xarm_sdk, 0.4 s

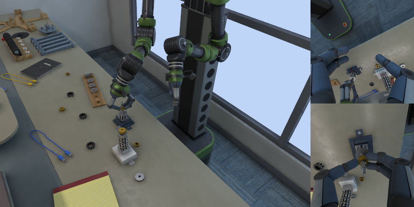R 501 138 88, -2 -1 -100, -100 8 2, 14, tips 0 -16 130, 12 16 131, -12 14 130. L 322 301 172, 0 0 -100, 55 83 0, 61, tips 0 40 138, 12 -38 139, -12 -39 139. Base. Camera 908 947 848, -46 -62 -63, -81 59 1
right.set_servo_cartesian([501.0, 138.2, 88.0, 178.6, -0.4, -94.4])
right.set_gripper_position(97)
right.move_thumb(0.0, -16.4, 129.6)
right.move_index(11.5, 15.9, 130.8)
right.move_middle(-11.5, 14.4, 130.5)
left.set_servo_cartesian([322.5, 300.8, 172.3, -179.9, -0.1, 146.4])
left.set_gripper_position(410)
left.move_thumb(0.0, 39.5, 138.0)
left.move_index(11.5, -38.2, 139.1)
left.move_middle(-11.5, -38.5, 139.4)
base.move(0.0, 0.0, 0.0)

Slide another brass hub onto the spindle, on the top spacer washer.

right.set_servo_cartesian([500.9, 137.4, 64.2, 178.7, -0.3, -94.4])
right.set_gripper_position(0)
right.move_thumb(0.0, -14.8, 129.0)
right.move_index(11.5, 13.9, 129.7)
right.move_middle(-11.5, 11.8, 128.7)
left.set_servo_cartesian([322.4, 300.8, 172.3, -180.0, -0.1, 146.4])
left.set_gripper_position(407)
left.move_thumb(0.0, 39.5, 138.1)
left.move_index(11.5, -38.6, 139.4)
left.move_middle(-11.5, -38.4, 139.7)
base.move(0.0, 0.1, 0.0)
